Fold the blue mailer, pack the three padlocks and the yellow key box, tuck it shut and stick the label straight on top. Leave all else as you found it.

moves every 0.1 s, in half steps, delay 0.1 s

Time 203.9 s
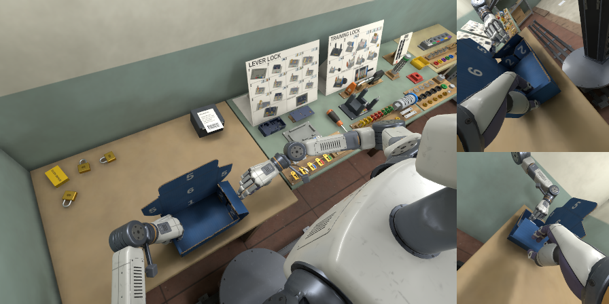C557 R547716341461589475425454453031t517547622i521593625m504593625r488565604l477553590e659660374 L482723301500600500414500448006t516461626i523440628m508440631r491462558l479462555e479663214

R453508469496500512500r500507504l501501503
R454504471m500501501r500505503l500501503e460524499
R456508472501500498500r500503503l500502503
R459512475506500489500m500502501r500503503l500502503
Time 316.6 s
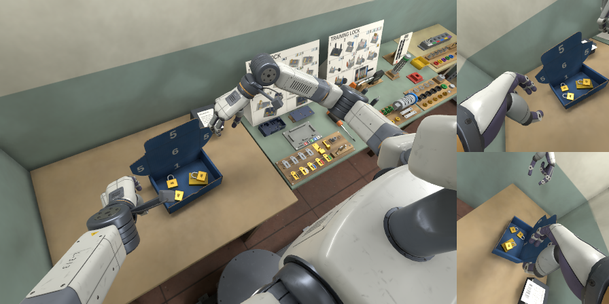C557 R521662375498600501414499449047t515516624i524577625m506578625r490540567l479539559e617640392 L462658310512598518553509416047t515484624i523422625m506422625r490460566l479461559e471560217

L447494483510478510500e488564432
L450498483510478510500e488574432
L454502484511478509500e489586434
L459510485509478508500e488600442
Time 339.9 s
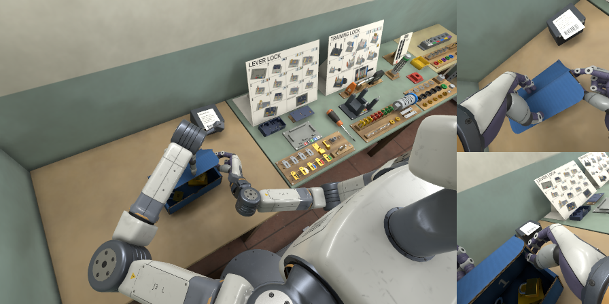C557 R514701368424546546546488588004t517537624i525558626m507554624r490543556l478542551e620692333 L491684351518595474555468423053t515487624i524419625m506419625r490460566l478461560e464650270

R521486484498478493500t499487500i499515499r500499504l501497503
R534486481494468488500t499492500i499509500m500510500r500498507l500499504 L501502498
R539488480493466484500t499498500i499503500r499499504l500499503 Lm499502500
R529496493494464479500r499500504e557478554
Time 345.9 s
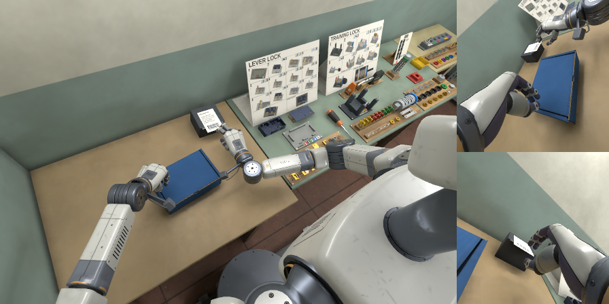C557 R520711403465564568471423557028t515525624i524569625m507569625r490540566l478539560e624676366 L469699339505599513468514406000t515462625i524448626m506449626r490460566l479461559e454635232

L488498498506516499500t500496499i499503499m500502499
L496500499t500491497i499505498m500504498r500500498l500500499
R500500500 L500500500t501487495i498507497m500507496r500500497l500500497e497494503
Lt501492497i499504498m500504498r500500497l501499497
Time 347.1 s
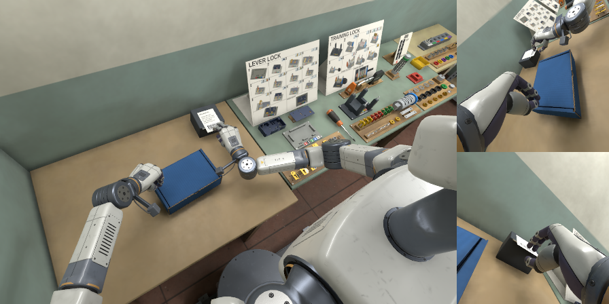C557 R516713409465564568471423557015t515531624i524561625m507561625r490540566l478539560e620676366 L466699339507598516459517410000t515459624i523449625m507450625r490459561l479460555e454635232

R486502527t500504500i500495500m500495500
R491500518i500495500m500495500e487492507
Rt500504500i500494500m500495500
Rt500504500i500494500m499500500
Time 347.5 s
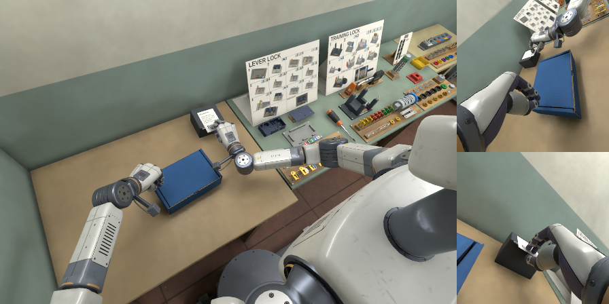C557 R514713412465564568471423557006t515534624i524555626m507555626r490540566l478539560e618675368 L466699339507598516459517410000t515459624i523449625m507450625r490459561l479460555e454635232

Rt500505500m500501500
Rt500503499i499497499m500497499
Rt500508497i498495497m500495498r500500498l501500498
Rr500500497
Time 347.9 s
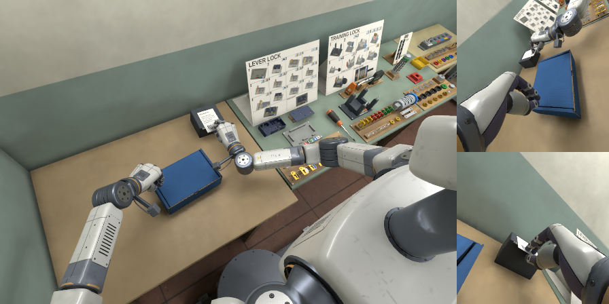C557 R514713412465564568471423557004t515535625i524552625m506554625r490540565l479539559e618675368 L466699339507598516459517410000t515459624i523449625m507450625r490459561l479460555e454635232

Ri499496498r500500497l501500497
Ri499497499r500500497
Rl500501498
Rt500508498m500495498r500501498l500501498
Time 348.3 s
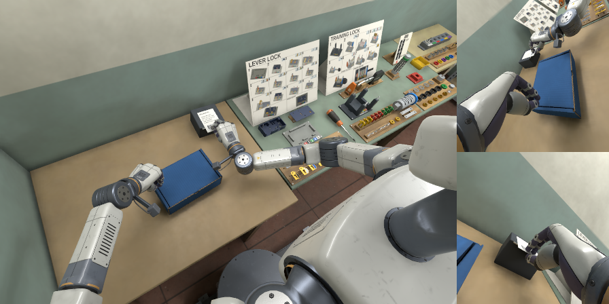C557 R514713412465564569471423557003t515536624i524552625m506554625r490540562l479539556e618675368 L466699339507598516459517410000t515459624i523449625m507450625r490459561l479460555e454635232

Rt501509497i499496499r500501498
Rt501510496i499495498m499494497r500501497l500501498
R500496500t500511496m499493497l500501498
R500482500
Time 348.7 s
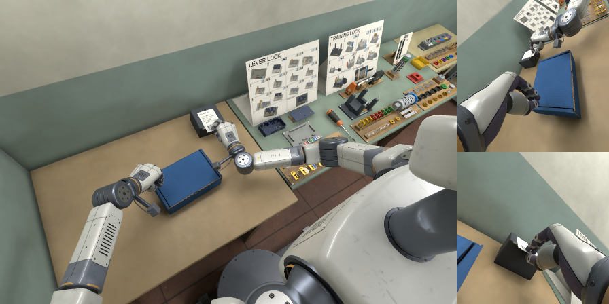C557 R514712412465564569471423557001t515537624i524552625m506554625r490541559l478541553e618675368 L466699339507598516459517410000t515459624i523449625m507450625r490459561l479460555e454635232

R500468500500502500500t501511497r500501498l500501498
R501458498502502501500i498494498r500501498
R503446493509500505500
R507438485521500509500i498494498r500501498l500500499e512492510
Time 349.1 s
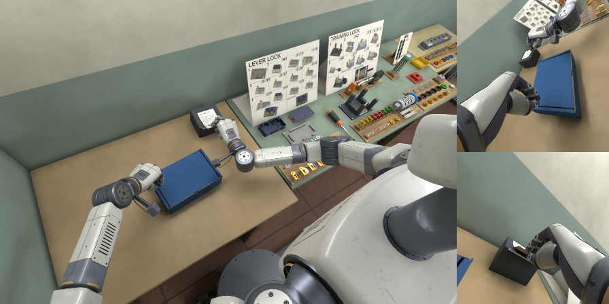C557 R515705412465562570472422556000t516540623i523551625m506551624r490542557l478542552e619674369 L466699339507598516459517410000t515459624i523449625m507450625r490459561l479460555e454635232

R509434479528500513500
R508434478531500515500
R501442467529498515500
R490458446523496513500
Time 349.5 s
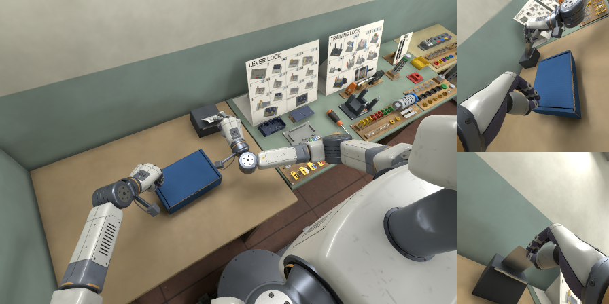C557 R516692408460544580480410539000t515540623i523551625m506551624r490543556l478542551e621673370 L466699339507598516459517410000t515459624i523449625m507450625r490459561l479460555e454635232

R478476426514494508500
R468494415507494503500e469518475
R464504411504492501500e463518473
R461508412502492501500t500507498e461520469
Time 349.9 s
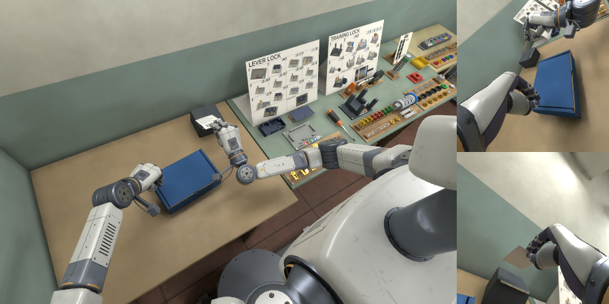C557 R509689390454537581482407532000t515540623i523551625m506551624r490543556l478542551e616677365 L466699339507598516459517410000t515459624i523449625m507450625r490459561l479460555e454635232

R462510410502492501500e462522464
R462508410502492501500e459520462
R462508410502492501500t500508497m500495498e460518460
R461508412502492501500e460516457
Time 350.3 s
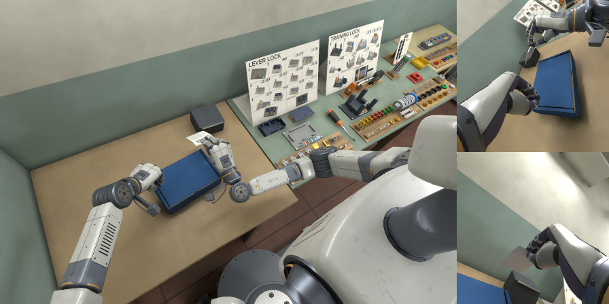C557 R503690374450536579481407530000t515540623i523551625m506551624r490543556l478542551e608681358 L466699339507598516459517410000t515459624i523449625m507450625r490459561l479460555e454635232

R462510413502492501500e460516457
R464508411502492501500e460514455
R465508416500494500500e461512456
R470506429500494500500
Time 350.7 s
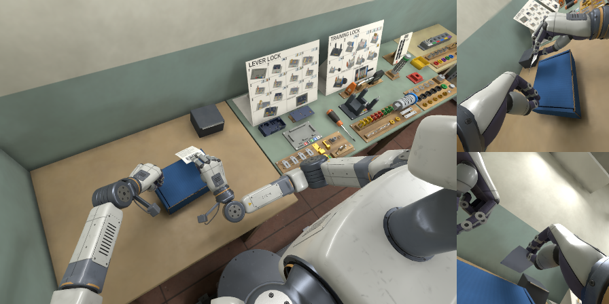C557 R494692355446535577480406528000t515539623i523551625m507551625r490543556l478542551e600683349 L466699339507598516459517410000t515459624i523449625m507450625r490459561l479460555e454635232

R479506452
R490502477
R498500493500498500500
hold
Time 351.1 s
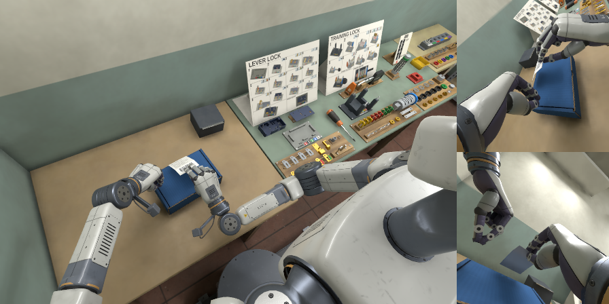C557 R492692351445535576480406528000t515539623i523551625m507551625r490543556l478542551e597684345 L466699339507598516459517410000t515459624i523449625m507450625r490459561l479460555e454635232

hold
R500520500500498500500 L509504515496506502500
R498540499498496499500 L516506531492514507500
R501546496495496496500 L528508551488522508500
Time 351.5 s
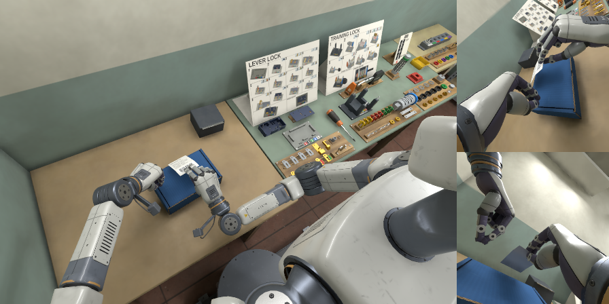C557 R492697350443535575479406528000t515539623i523551625m507551625r490543556l478542551e597685344 L468700343506599512454513412000t515459624i523449625m507450625r490459561l479460555e454636236

R504536495494498495500 L532510562486526511500
R506530492491500492500 L537512566486528511500
R508528491489500491500 L537512566486528511500
R509528489486500489500t499509497i500495498m499495497 L538512564486528511500
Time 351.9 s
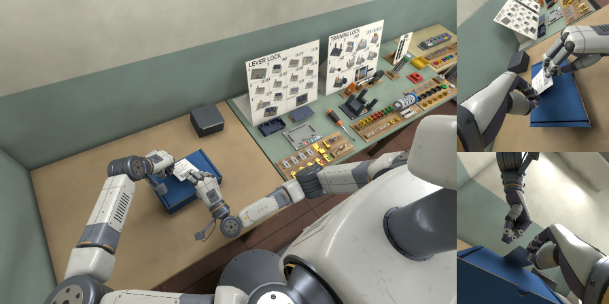C557 R493704349445543572474410534000t515539623i523551625m507551625r490543556l478542551e599686342 L475702355500600502437501422000t515459624i523449625m507450625r490459561l479460555e455638255

R508526491480500486500 L538512561486528511500e521494604
R505524494474500481500 L538518549486526511500e524496591
R504520495472500480500 L538524533488522508500
R503512497481500485500 L533534506493514505500
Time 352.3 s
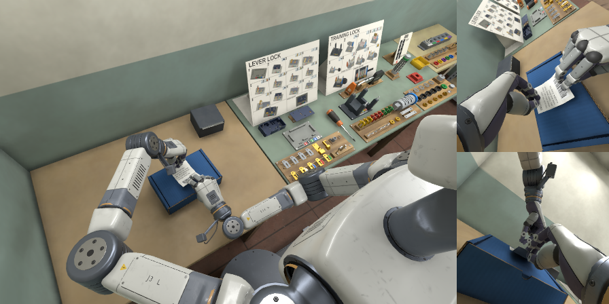C557 R495708347450558565465419546000t515539623i524550625m506551624r490543556l478542551e601687341 L481705363493600494426491433000t515459624i523449625m507450625r490459561l479460555e460638273

L523536488
R501500498 L511536483
L506532489
L504522495
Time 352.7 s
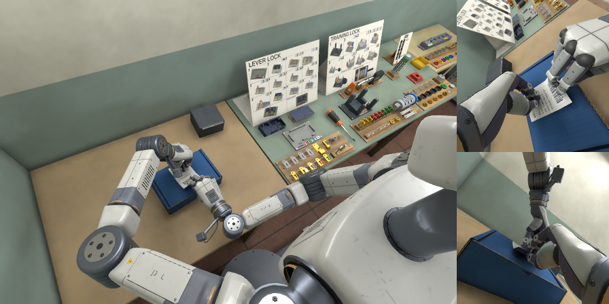C557 R495709347452562563463421549000t515539624i524550625m506551624r490543556l478542551e602687341 L485712361492599493425490435000t515459624i523451624m506450625r490459561l479460555e461641273

hold
hold
hold
Rt499507497i499497499m499496498 Lt501488496i499504499m499504498
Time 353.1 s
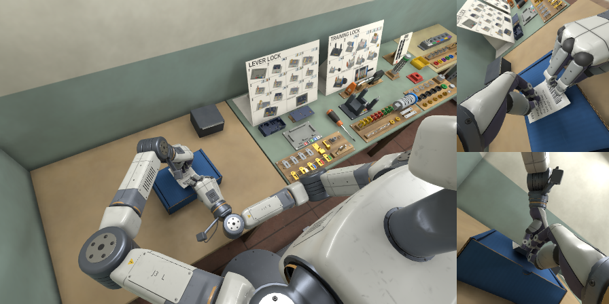C557 R495709347452562563463421549000t515539624i524550625m506551624r490543556l478542551e602687341 L485712361492600494425490435000t515459624i523452624m506451624r490459561l479460555e461642273

Rt500502500i500499500m500499500 Lt502481492i498507497m499508496r500499499
Rt500499500i500501500m500501500 Lt503479491i498508497m499509495r500499498l500499498
Rt500497500i500504500m500503500 Lr500499497
Rt500496500i501506500m500506500 Ll500499498
Rt500492500i500511501m500510501r500500503l501498504 Lr499499498l500499498
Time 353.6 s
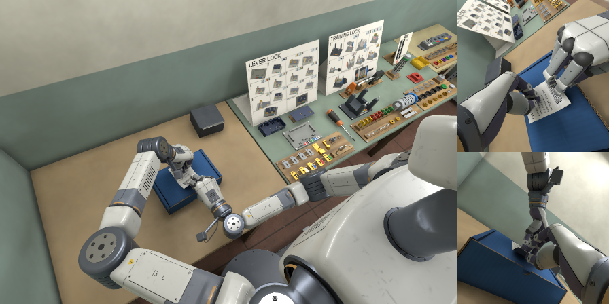C557 R495709347452562563463421549004t515535624i524554625m506554624r490543556l478542551e602687341 L485712362492600494425490435000t515457624i523452624m506452624r490458558l478459553e461642273

Rt500492500i500508500r500499503l500499503 Lr499499498
Rt500493500r500498507l501498506
Ri499502500m500502500r500499504l500499503 Lt502484493i498506497m499506496r500499498l500500499
Rr500500504l500500503 Lt501493497i500501499m499502499r500499498l500499498
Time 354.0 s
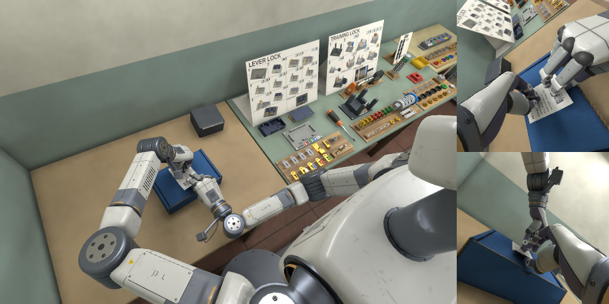C557 R495709347452562563463421549021t515526624i524562625m506562625r490541562l478539557e602687341 L485712361492600494425490435000t515458624i523452624m506451624r490457555l478458551e461642273

Rr500500502l500500502 Lt500499499i501499500m499499500r500499499l500500499
Li501499501m499499501r500501502l501501502
Rt499500499r500500502 Lr500501504l501502503
Rt499501499l501500501 Li501498501r500501504l501501503
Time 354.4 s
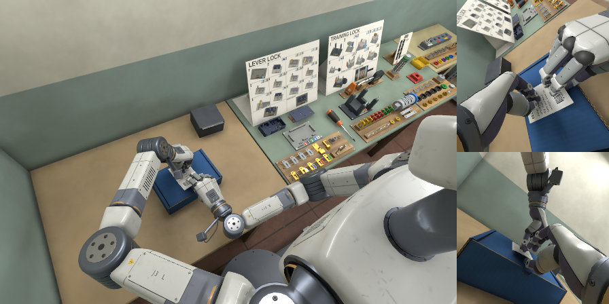C557 R495709347452562563463421549021t515526624i523562625m506562625r490541565l478539558e602687341 L485712362492600494425490435000t514460624i523453625m505451625r490458558l478459552e461642273

R503500497r500500502 Lr500501503l501501502
R509500489t500504500r500499501e503500503 Ll501501502
R515500479
R520498472 Ll500500501
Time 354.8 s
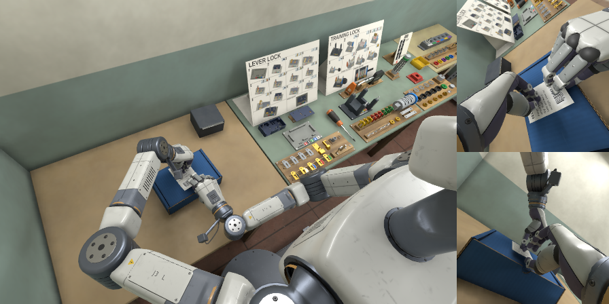C557 R497709345452562563463421549018t515529624i523562625m506562625r490540566l479539559e603687341 L485712362492600494425490435000t514460624i524452624m505451625r490459560l479460554e461642273

R524498470498500499500t500502501 Lm501500500
R532492477494500495500
R540482486488500490500
R548472501481502485500
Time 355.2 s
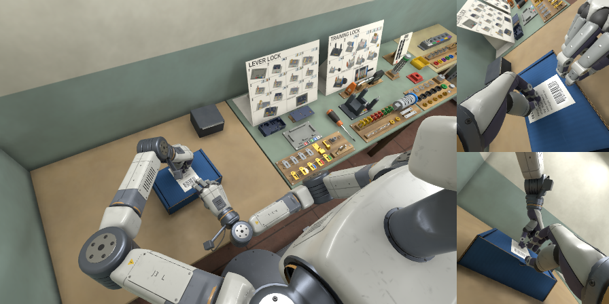C557 R503707340454566560460425552017t515531625i523562625m506562625r490540566l479539559e607689340 L485712361492600494425490435000t514460624i524452625m506451624r490459560l478460555e461642273

R554466510474502481500e542498521
R556462517472502480500
R555462518472502480500
R547468515477502481500
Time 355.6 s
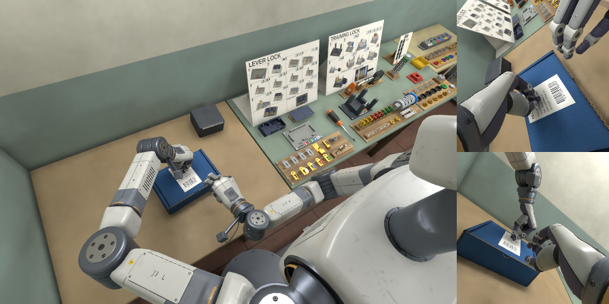C557 R514701342464580547452441565016t515531625i523562625m506562625r490540566l479539559e616689344 L485712362492600494425490435000t514460624i524452625m506451624r490459560l478460555e461642273

R537476512481502485500
R519486508489500491500
hold
hold
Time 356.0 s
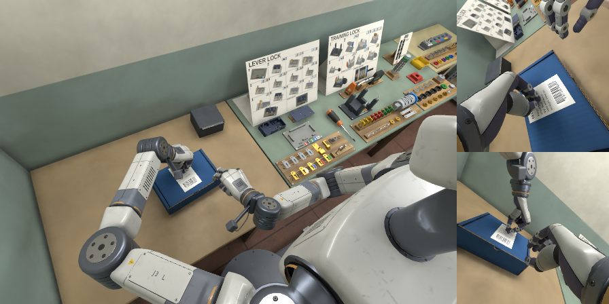C557 R519697343470587540448450570016t515531625i523562625m506562625r490540566l479539559e619688345 L485712361492600494425490435000t514460624i524452625m506451624r490459560l478460555e461642273

hold
hold
L510510485
L518510471
L531510455
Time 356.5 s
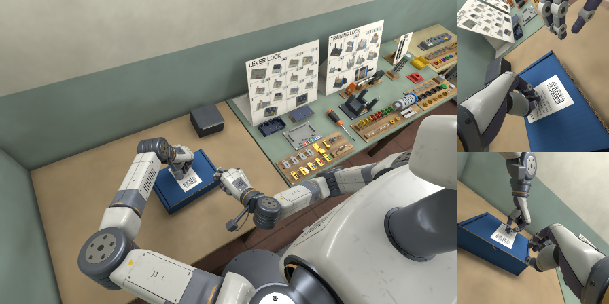C557 R519697343470587540449450570016t515531625i523562625m506562625r490540566l479539559e618688345 L487712359492599494425490435000t514460624i524452624m506451624r490459560l478460555e460642271

L537510448
L541510443e486496460
R500500500 L540510447
L539510477
